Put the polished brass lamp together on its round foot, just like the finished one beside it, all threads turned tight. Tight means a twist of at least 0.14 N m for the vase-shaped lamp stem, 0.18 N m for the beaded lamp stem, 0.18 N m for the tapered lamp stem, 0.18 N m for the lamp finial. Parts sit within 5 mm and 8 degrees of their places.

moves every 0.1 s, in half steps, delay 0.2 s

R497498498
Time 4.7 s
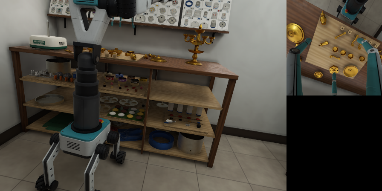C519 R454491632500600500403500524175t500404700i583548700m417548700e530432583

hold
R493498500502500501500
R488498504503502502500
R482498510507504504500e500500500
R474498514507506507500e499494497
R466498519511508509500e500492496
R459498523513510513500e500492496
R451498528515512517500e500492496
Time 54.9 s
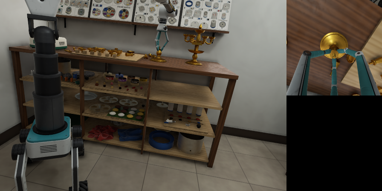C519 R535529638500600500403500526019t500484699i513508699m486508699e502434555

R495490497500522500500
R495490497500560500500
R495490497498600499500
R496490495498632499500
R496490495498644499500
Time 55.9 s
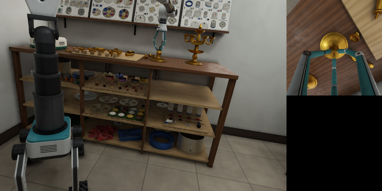C519 R535529638500600501497499600019t500484698i513508699m486508699e502433555

Rt500528489i464479480
hold
hold
R496490495500498500500t500517494i477486490m524487490
R496490495500496500500t500503499i496498499m504498499
R496490495500488500500t500499500i501500500m499500500
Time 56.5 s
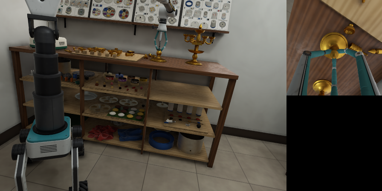C519 R535529638500600500515500599019t500484699i513508699m486508699e502433555

R498492496500474500500t500499500i501501500m499501500
R499492497500436500500t500498500i502500500m499501500
R499494497500398500500t500498499i502500499m499501499e496520517
R499496497500370500500t500493500i507503499m494504499
R499498497500360500500t500490500i509504499m492505499
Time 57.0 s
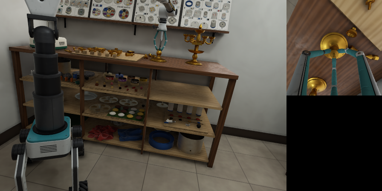C519 R535528638500600500472500596028t500480699i517510699m482510700e502433555

R500498496501358498500t500493501i507504500m494504500
R499498494501358498500
R498498496501358498500t500501500
R497496498501358498500t500501500
R498496499500358500500m501499500
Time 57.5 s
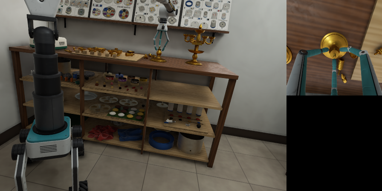C519 R535529638500600500402500521044t500472699i525514699m475515699e502433555

R498496496500360500500
R498498496501360498500
R498498496501358498500
R498496496501358498500
R498496496500358500500
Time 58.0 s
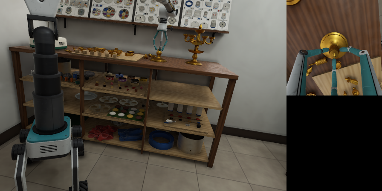C519 R535529638500600500435500424043t500472699i525514699m476514699e502433556

R497496498500358500500
R497496498500358500500
R498496496501358498500
R498496496501360498500
R499496497502360501500
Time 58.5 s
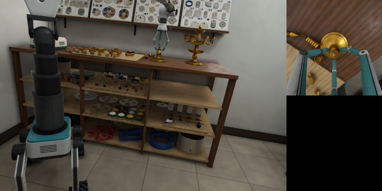C519 R535529638500600500526500403043t500472699i525514699m476514699e502433556

R499496497500360500500
R497498498500358500500
R498496496500358500500
R498496496500358500500
R498496496500358500500
